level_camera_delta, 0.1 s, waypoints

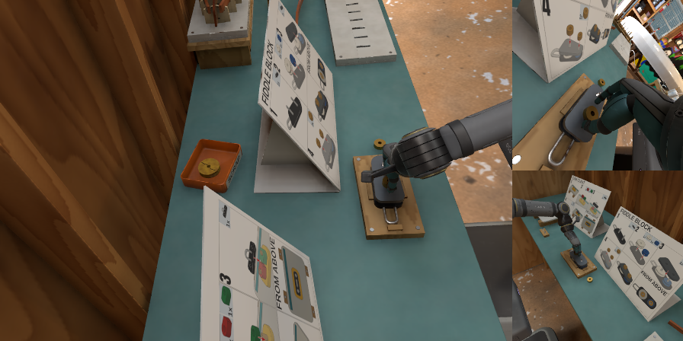R 190 656 514, 0 100 -1, 7 1 100, 24, tips 12 14 105, 13 65 105, 5 36 62. Base. Camera 724, -9 76 65, 99 12 0

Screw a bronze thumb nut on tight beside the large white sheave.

R500500500501418500501t500500500i500500500m500500500 B499499500
